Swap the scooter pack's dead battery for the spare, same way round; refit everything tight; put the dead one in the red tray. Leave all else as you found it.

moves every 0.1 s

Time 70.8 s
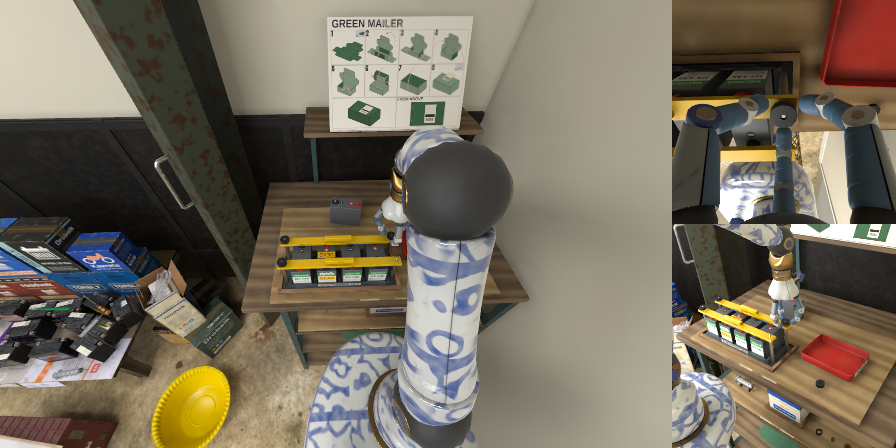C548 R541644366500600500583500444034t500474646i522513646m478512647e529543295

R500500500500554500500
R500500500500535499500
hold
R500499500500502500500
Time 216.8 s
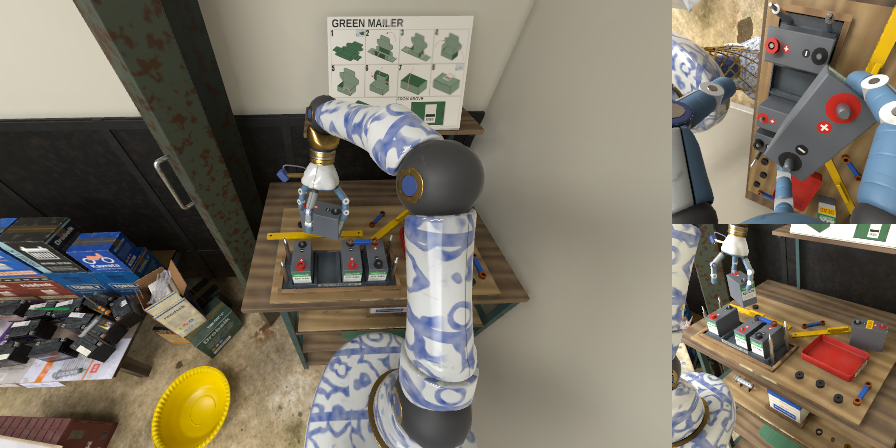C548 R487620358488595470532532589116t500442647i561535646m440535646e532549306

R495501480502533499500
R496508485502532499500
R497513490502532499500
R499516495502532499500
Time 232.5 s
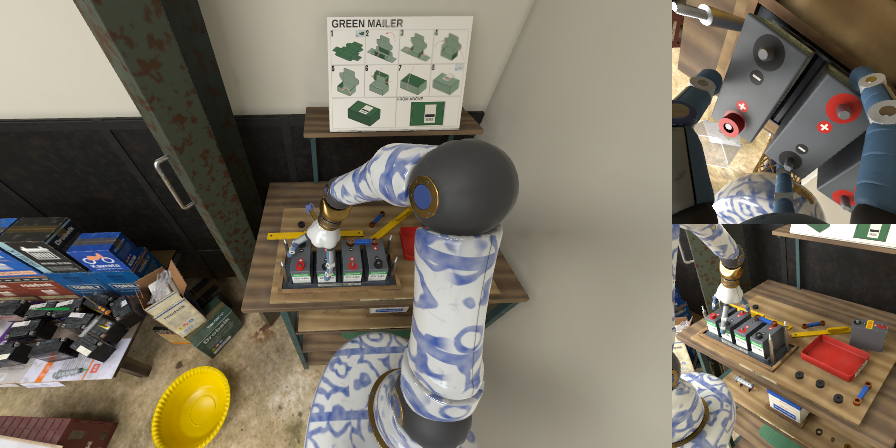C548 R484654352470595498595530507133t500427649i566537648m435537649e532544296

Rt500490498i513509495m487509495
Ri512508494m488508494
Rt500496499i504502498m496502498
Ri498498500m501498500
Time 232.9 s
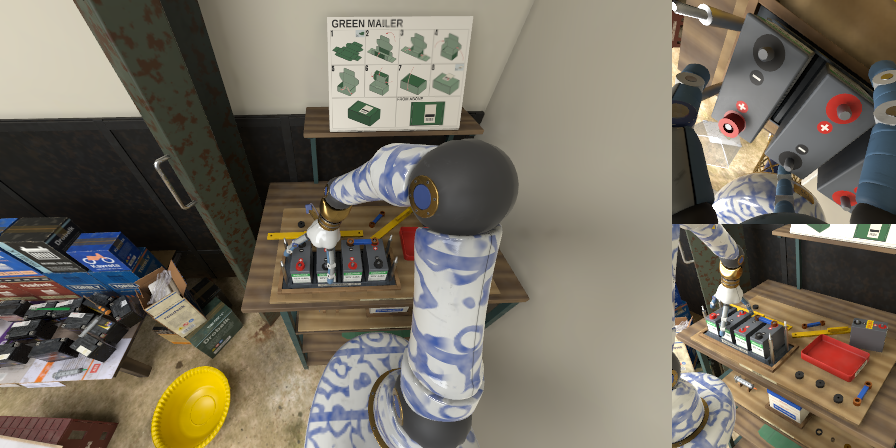C548 R484654352470595498595530507142t500419647i577545644m424545644e532544296

hold
Ri498499501m502498501
R500499500i497499502m503498502
R500495500
R500491500m502499501
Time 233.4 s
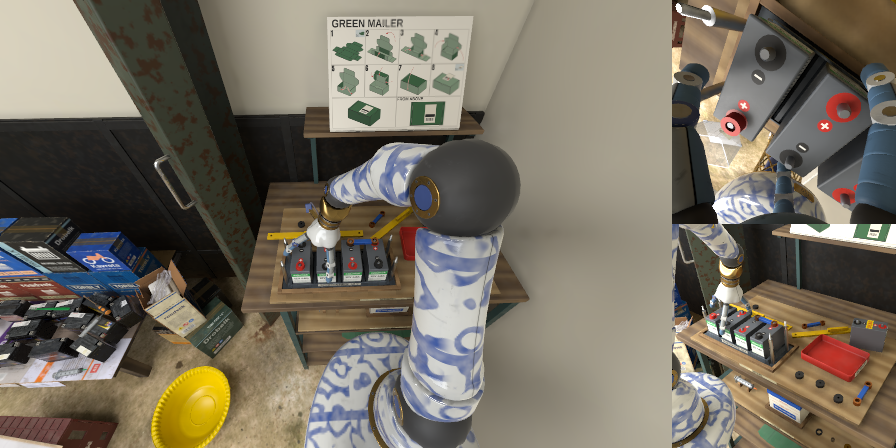C548 R484653352470595497595530507142t500418647i572542646m428541646e532544296

R500482500
R500475500
R500475500
R500481500
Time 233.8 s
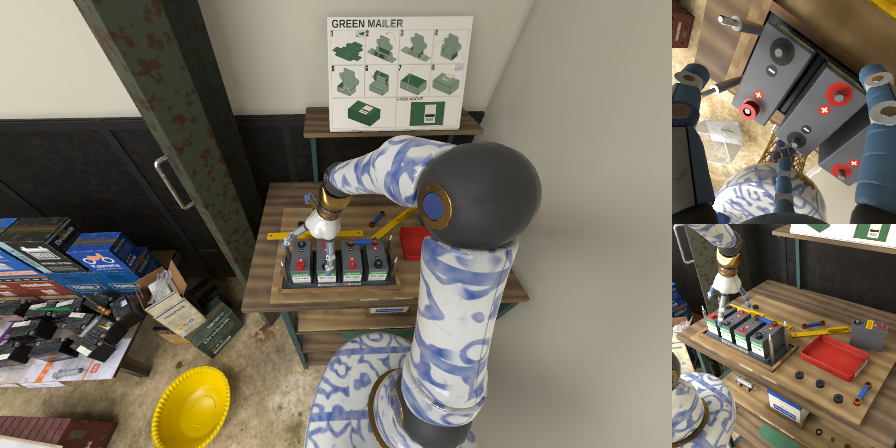C548 R484643352470595498595530507142t500418647i571541647m429541647e532542291

R500490500
hold
hold
hold
R505489500t500505500i495497500m505497500
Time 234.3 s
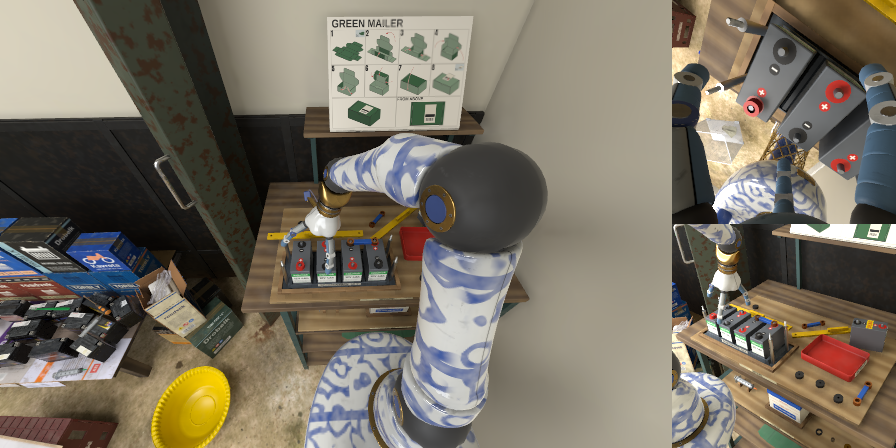C548 R484642352470595498595530507142t500418647i571541647m429541647e533541290

R514479500500501499500t500511500i490494500m510495500
R533480498500504498500t500511500m510495500
R551487498500506497500t500509499i492495499m509495499
R563492498500507496500t500506499i491495499m509495499
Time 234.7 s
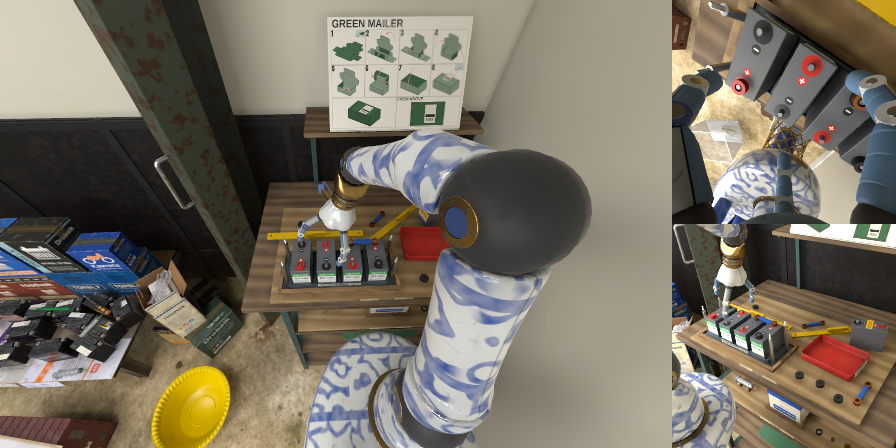C548 R496635352472596499596528503122t500431647i560535647m441534647e535539282

R567494497499508496500t500505500i491494500m509494500
R567495497499508495500t500506500i490494500m510494500
R567496497499509495500t500507500i489494500m511494500
R567499497499509495500t500508500i490494500m510494500
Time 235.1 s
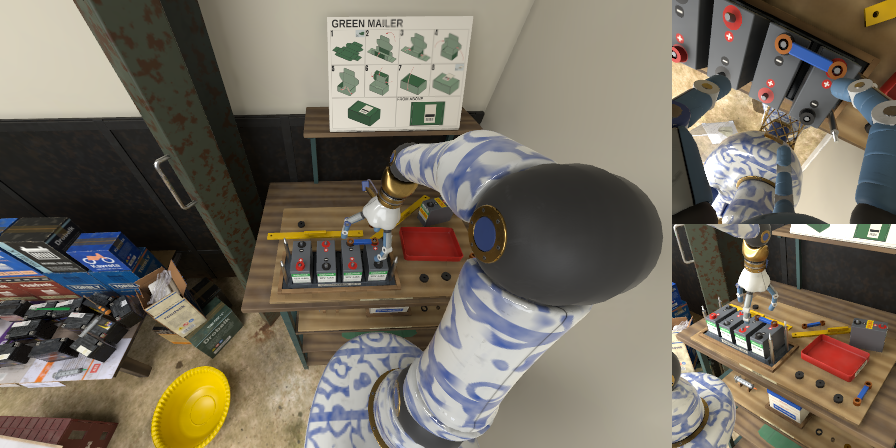C548 R525632352478597502597522491098t500439647i548528647m453527647e539537276

R567502497499508495500t500508500i490494500m510494500
R568505498499508494500t500508500i490494500m510494500
R567507498498509494500t500508500i490494500m510494500
R568511498498509494500t500509500i490494500m510494500
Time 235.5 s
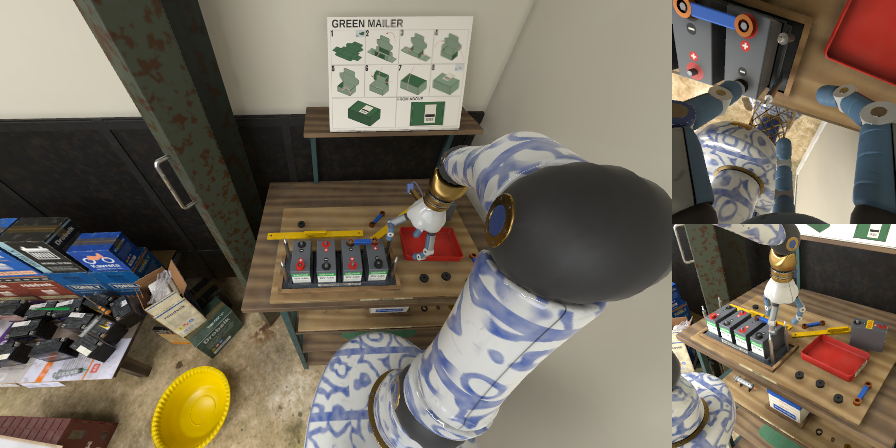C548 R553634351484599503596516479073t500449647i536521647m465520647e543538278

R566514498499508495500t500511500i489494500m511494500
R564520498499508495500t500512500i489494500m511494500e520507520
R563526498498509494500t500512500i494497500m505497500e524510523
R562529499498509494500t500512500i495497500m505497500
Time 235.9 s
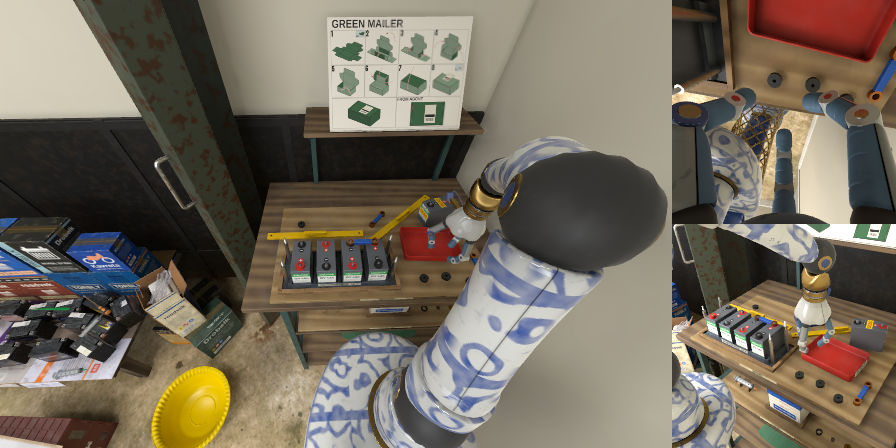C548 R580642351491600502594509467045t500463647i524514647m476514647e551541286

R561530498498509495500t500512500i497498500
R562530498498508495500t500504499i493496498m507496498
R560530498499508495500t500515494i478487489m521488489
R551532498499506496500t500503500i500500501m499500500
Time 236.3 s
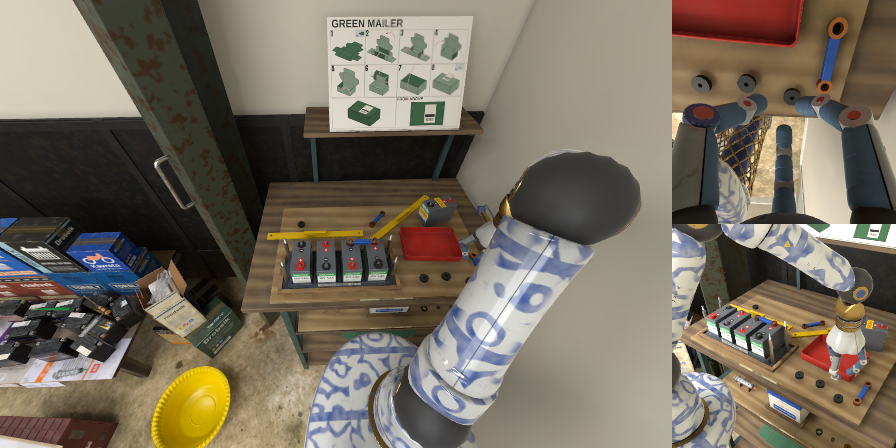C548 R602652350496600500590503457030t500473646i519511646m482511646e562548298

R540532499499504497500t500509497i492495496m508495496
R524526500t500496503i511506505m489506505
R510519500
R502510499
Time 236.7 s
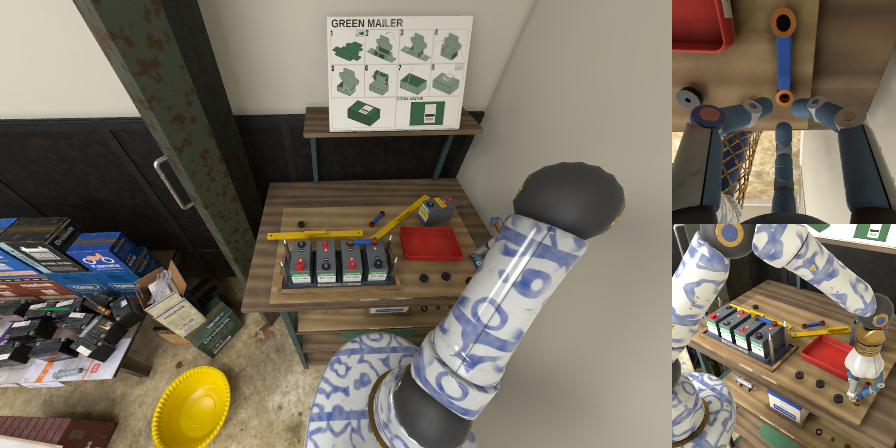C548 R617665350499600499588501452025t500478646i517510646m483510645e570555304

hold
hold
hold
R499506502500499499500
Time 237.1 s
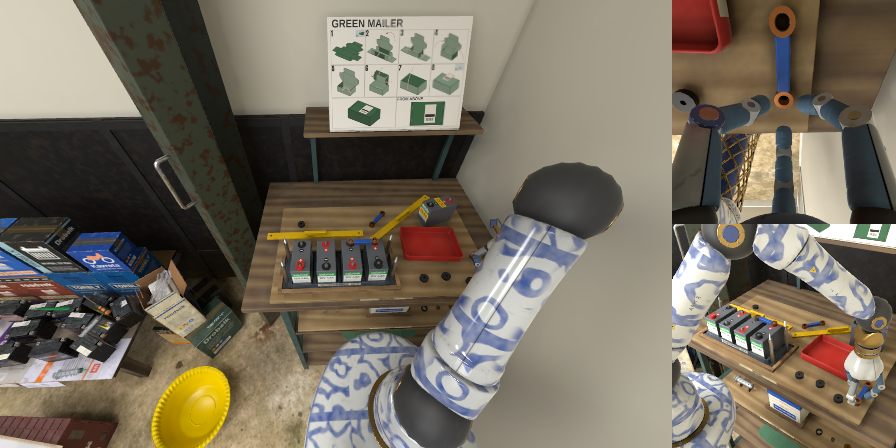C548 R617666350500600500588500452031t500476647i521512647m479512647e570555304

R499512503500498499500
R500514503
R500512501
R500509500
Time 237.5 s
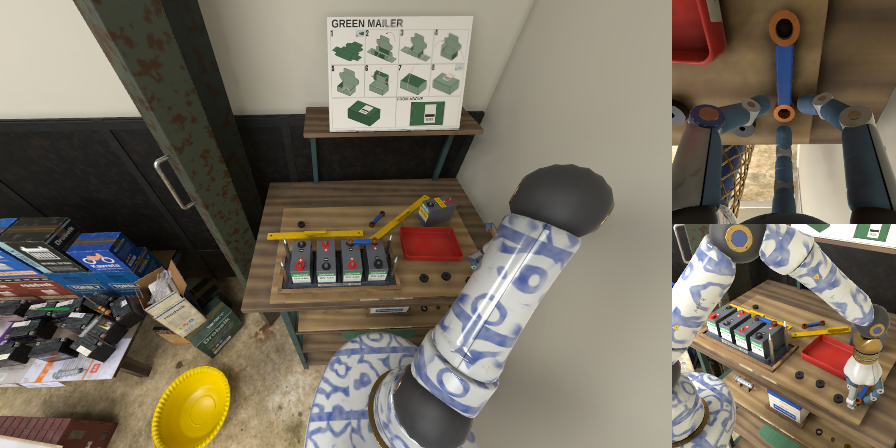C548 R617671351500600499589499454031t500476647i521512647m479512647e571557307

R500506500
R500503500
hold
hold
Rt500505500i495498500m504498500
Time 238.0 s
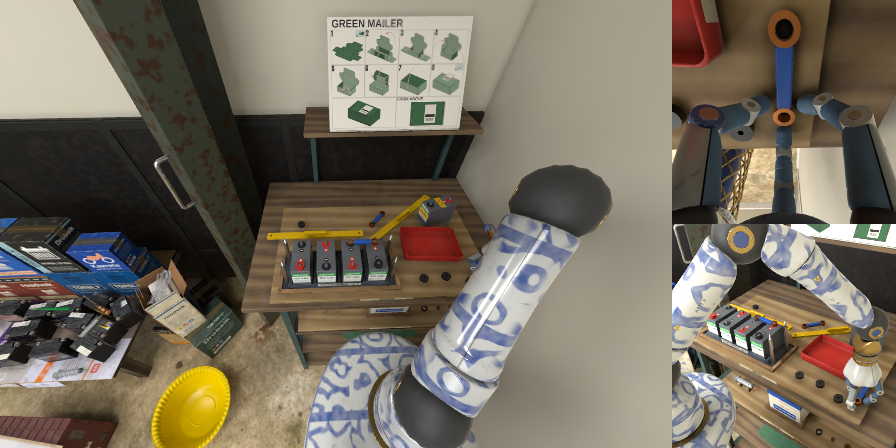C548 R617672351501600500589499453031t500476647i521512647m479512647e572558307

hold
Rt500505500i495497500m504498500
R500501499500500501500t500505500i494497499m504498500
Rt500501499i496498498m502499499
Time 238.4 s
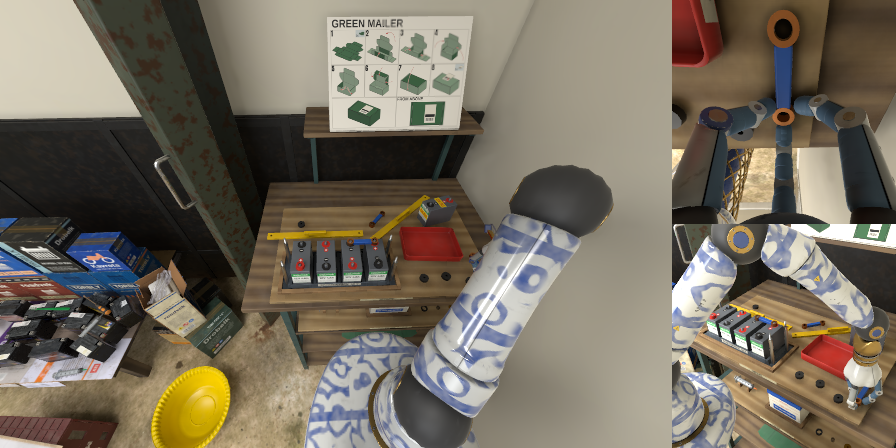C548 R617672351500600500588500453021t500483647i517509647m484510647e572558307

Rt500505498i492496496m507496497
Rt500508496i490494495m511494494
Rt500507497m509495496
hold
R500499500m508495496
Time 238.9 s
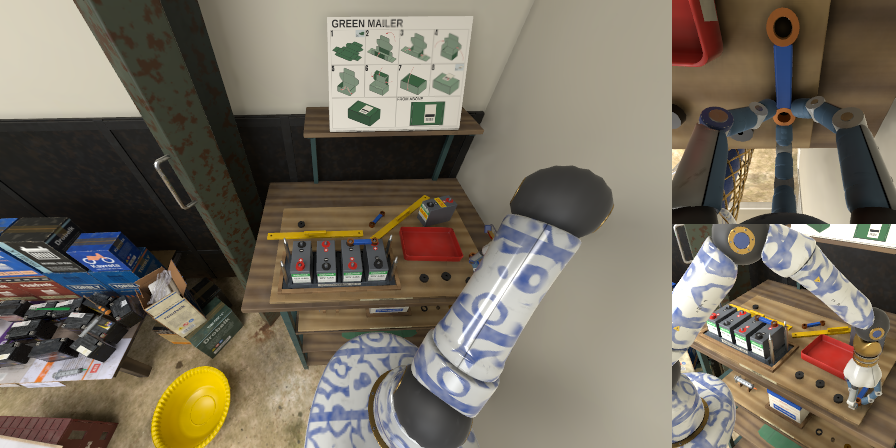C548 R617673351500600500589500453017t500484646i514508646m486509646e572558307

R500494500
R500486500t500507497i491495496m509495496
R496475500500497500500
R491461500500492500500i490495495m509495495
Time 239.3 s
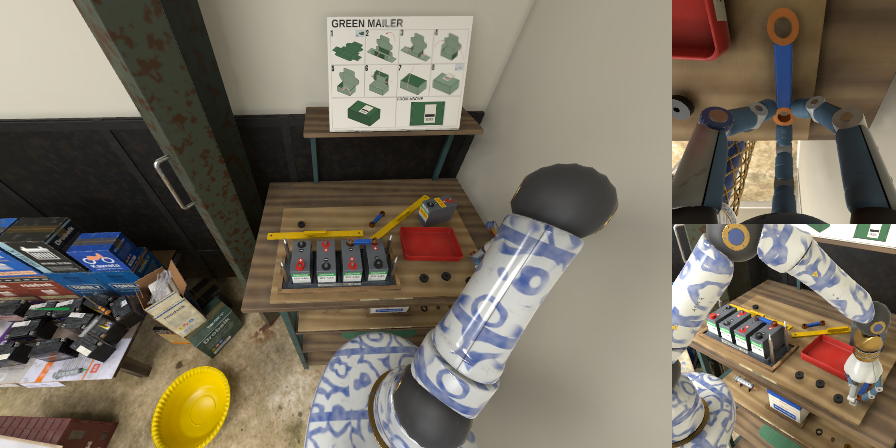C548 R616667351500600500589500455016t500484646i514508646m486508646e570556305

R477456499500485500500
R459460498500478500500t500508496i489494494m510494494
R445467498500474500500t500509495i488493493m511493494
R440469497500472501500t500509496
